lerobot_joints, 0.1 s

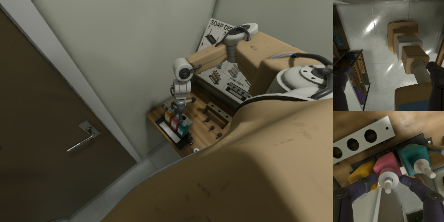R joints 79 51 -110 108 -65 -15 -9, 314 -334 993, 0 0 -100, -90 44 0, 37, tips 0 -27 146, 0 27 147. L joints 143 20 -122 96 -84 57 -119, 332 230 1363, -18 0 -98, 0 -100 0, 126, tips 0 75 146, 0 -74 147. Torso joints 723. Base. Head -40 55. Camera 71 -48 1582, 44 -37 -82, -64 -77 0
{"right_j1.pos": 78.7, "right_j2.pos": 50.6, "right_j3.pos": -109.7, "right_j4.pos": 108.0, "right_j5.pos": -64.7, "right_j6.pos": -15.3, "right_j7.pos": -8.8, "right_grip.pos": 29, "right_thumb_x.pos": 0.0, "right_thumb_y.pos": -26.9, "right_thumb_z.pos": 146.0, "right_index_x.pos": 0.0, "right_index_y.pos": 26.7, "right_index_z.pos": 146.6, "left_j1.pos": 143.2, "left_j2.pos": 20.2, "left_j3.pos": -121.9, "left_j4.pos": 95.7, "left_j5.pos": -84.0, "left_j6.pos": 56.9, "left_j7.pos": -119.0, "left_grip.pos": 100, "left_thumb_x.pos": 0.0, "left_thumb_y.pos": 74.6, "left_thumb_z.pos": 146.0, "left_index_x.pos": 0.0, "left_index_y.pos": -74.0, "left_index_z.pos": 146.6, "t1.pos": 723.2, "forward.pos": 0.0, "left.pos": 0.0, "turn_left.pos": 0.0, "pan.pos": -40.0, "tilt.pos": 54.9}

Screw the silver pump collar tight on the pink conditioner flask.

{"right_j1.pos": 78.7, "right_j2.pos": 50.6, "right_j3.pos": -109.7, "right_j4.pos": 108.0, "right_j5.pos": -64.7, "right_j6.pos": -15.4, "right_j7.pos": -8.6, "right_grip.pos": 22, "right_thumb_x.pos": 0.0, "right_thumb_y.pos": -21.9, "right_thumb_z.pos": 146.0, "right_index_x.pos": 0.0, "right_index_y.pos": 21.6, "right_index_z.pos": 146.6, "left_j1.pos": 143.2, "left_j2.pos": 20.2, "left_j3.pos": -121.9, "left_j4.pos": 95.6, "left_j5.pos": -84.0, "left_j6.pos": 56.9, "left_j7.pos": -119.0, "left_grip.pos": 100, "left_thumb_x.pos": 0.0, "left_thumb_y.pos": 74.6, "left_thumb_z.pos": 146.0, "left_index_x.pos": 0.0, "left_index_y.pos": -74.0, "left_index_z.pos": 146.6, "t1.pos": 723.2, "forward.pos": 0.0, "left.pos": 0.0, "turn_left.pos": 0.0, "pan.pos": -39.9, "tilt.pos": 54.9}
